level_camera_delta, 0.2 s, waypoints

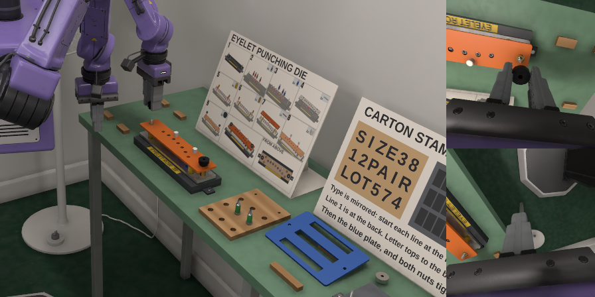R -252 775 1463, 0 100 0, -94 0 -35, 0. L -130 780 1620, 0 100 0, -58 -1 81, 27. Base. Camera 902, 4 49 87, 100 -8 0

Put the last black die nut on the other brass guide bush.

R500500500500500500500 L500508499500500500492 B500500500
